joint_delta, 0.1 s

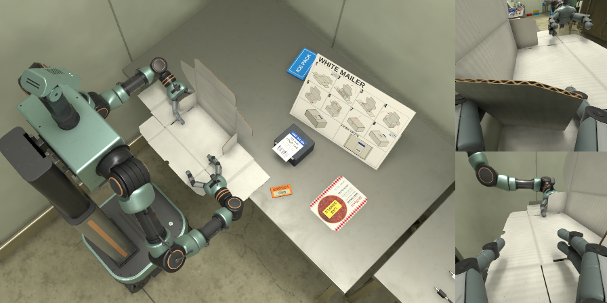R joints -21 36 92 118 -77 -17, 333 -208 853, 15 97 -20, 99 -15 1, 86, tips 0 -52 145, 12 50 147, -12 51 147. L joints 15 -3 72 62 -89 -15, 487 1 826, -3 -91 -42, -98 11 -17, 110, tips 0 64 146, 12 -63 147, -12 -63 146. Torso joints 728. Base. Camera -42 -854 2672, 25 31 -92, 72 -69 -4

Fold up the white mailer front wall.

R395490566522549453499t500501501i500500500m500499500 L489497504491518480485t500495501i500502501m500499500 B500500500
